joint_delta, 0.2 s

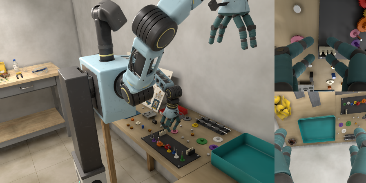R joints 10 143 10 78 -37 115 91, 328 -411 590, 0 0 -100, 0 100 0, 112, tips 19 -66 131, 19 66 131, -19 66 131, -19 -66 131. L joints 83 12 -110 97 -98 78 -86, 370 17 63, -5 15 -99, -99 -13 3, 21, tips 18 18 131, 19 -19 131, -19 -18 131, -19 18 131. Torso joints 799. Base. Camera -250 -930 727, 39 85 -36, 89 -45 -8

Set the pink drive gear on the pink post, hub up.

R500500500500499500500500 L507608497519478422322501t500500501i500499500m500500500r500500500 B500500500
